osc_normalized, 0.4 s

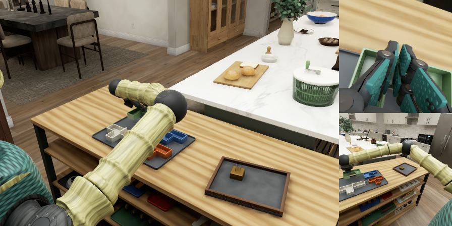R 956 125 109, 70 -11 -71, -15 -99 0, 6. Camera -224 -735 846, 76 45 -47, 50 -86 -2

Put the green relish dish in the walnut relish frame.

[-0.160, -0.392, 0.152, 0.000, 0.003, 0.304, 1.00]
